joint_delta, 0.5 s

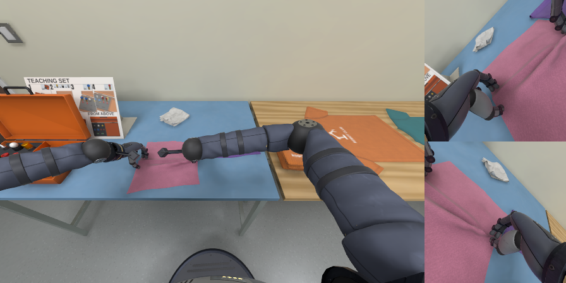R joints 81 11 -100 99 41 -80 93, 520 58 13, 1 0 -100, 100 5 1, 0, tips 16 42 121, 23 57 124, 6 57 124, -10 43 56, -22 42 51. L joints 91 69 -113 113 50 -42 53, 525 294 15, 2 0 -100, -98 20 -2, 41, tips 14 -19 124, 24 -74 125, 6 -75 125, -10 -40 66, -21 -39 59. Torso joints 619. Base. Head -3 46. Camera 130 -4 532, 70 -4 -72, -5 -100 0

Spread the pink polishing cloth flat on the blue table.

R500499500499501501499499t500506498i499497499m500498499r500500500l500500500 L496500499499493505505479t502487499i499507499m500507498r500500495l501499495 B500500500
